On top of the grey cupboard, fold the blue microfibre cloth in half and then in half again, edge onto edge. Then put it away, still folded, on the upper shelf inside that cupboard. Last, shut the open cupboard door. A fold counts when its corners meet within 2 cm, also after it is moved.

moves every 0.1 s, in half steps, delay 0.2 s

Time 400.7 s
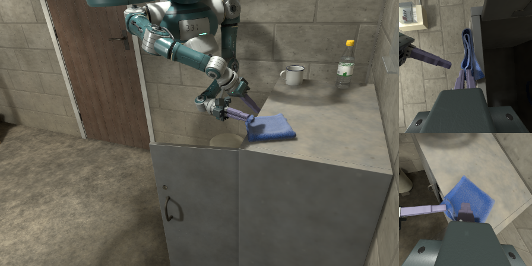C529 R544613491561577518554476419000e459547498 L537624499574501432499600501004e524595577

hold
R500500500501500502500
hold
hold
hold
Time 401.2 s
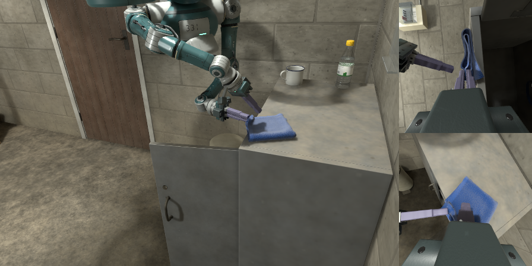C529 R546614493559579517555477420000e462546499 L537624499574502432499600501004e524595577

R489482484502500492500 L495502503
R476464465504500485500 L490502507
R461444444505500479500 L484504509
R457434435506500474500 L484506509
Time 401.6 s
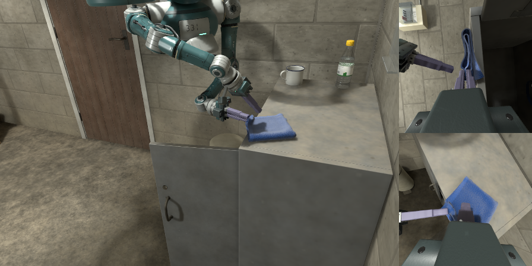C529 R545614493560578518555477420000e461546499 L537624500574501432499600501004e524595577

R456436429501506470500 L487510506
R457446428496510469500 L489512505
R461454430490516468500 L491512504
R463458433487518467500 L492510503501500502510
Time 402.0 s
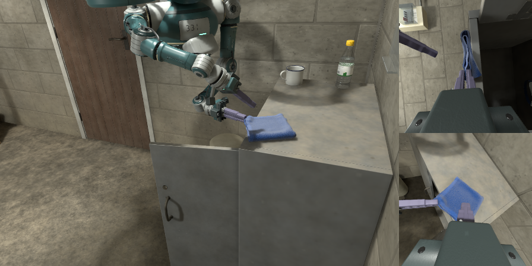C529 R538602481572567519549470418000e447546494 L534626501574501432499600501004e521595577

R463460433486518469500 L494508502
R463460433486518469500 L498508501502498499526
R463460433486518469500 L500508500
R463460433486518469500 L500508500500500500530
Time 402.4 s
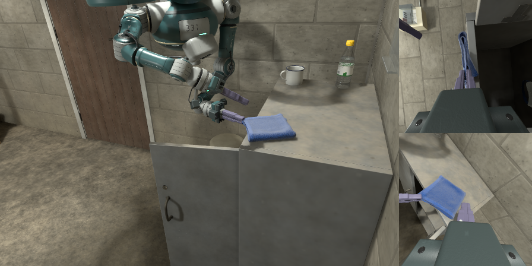C529 R530593467586551506532455417000e433549493 L532627502574502432498600501007e519595576

R467464442488516472500 L498510501
R474472455490512478500 L499512503500500500524
R485484474494508487500 L497508502500500500500
L496506505500500500512
